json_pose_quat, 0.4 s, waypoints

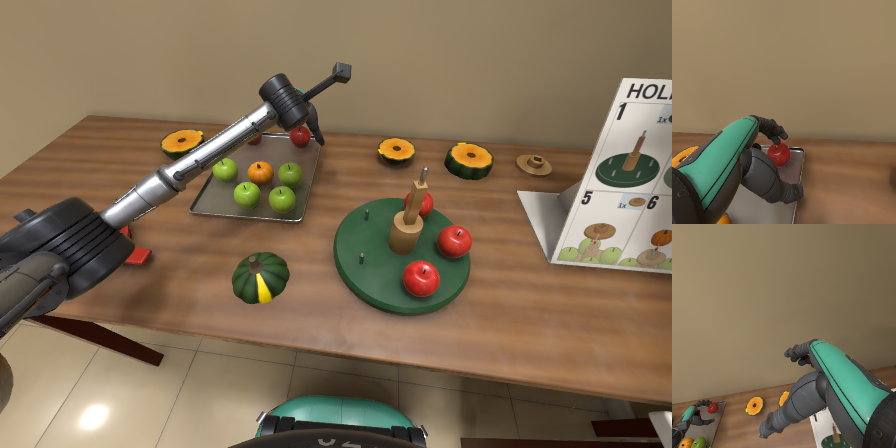R 517 -350 449, 33 71 -62, 91 -40 2, 96, tips 15 -12 123, 21 106 124, 4 106 125, -13 107 122, -28 104 102. L 690 99 93, 39 -25 -89, -85 -47 -25, 70, tips 15 -4 125, 24 -90 126, 6 -89 126, -10 -41 66, -22 -39 59. Base. Head 4 44. Camera 134 6 432, 62 5 -78, 7 -100 -1
{"right": {"position": [0.517, -0.350, 0.449], "rotation": [0.228, -0.752, -0.496, -0.369], "gripper": 0.096, "thumb": [0.015, -0.012, 0.123], "index": [0.021, 0.106, 0.124], "middle": [0.004, 0.106, 0.125], "ring": [-0.013, 0.107, 0.122], "little": [-0.028, 0.104, 0.102]}, "left": {"position": [0.690, 0.099, 0.093], "rotation": [0.001, -0.823, 0.516, -0.239], "gripper": 0.070, "thumb": [0.015, -0.004, 0.125], "index": [0.024, -0.090, 0.126], "middle": [0.006, -0.089, 0.126], "ring": [-0.010, -0.041, 0.066], "little": [-0.022, -0.039, 0.059]}, "base": [0.000, 0.000, 0.000], "head": [0.069, 0.774]}

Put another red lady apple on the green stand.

{"left": {"position": [0.735, 0.148, 0.087], "rotation": [0.031, -0.899, 0.365, -0.241], "little": [-0.021, -0.039, 0.059]}, "base": [0.000, 0.000, 0.001]}
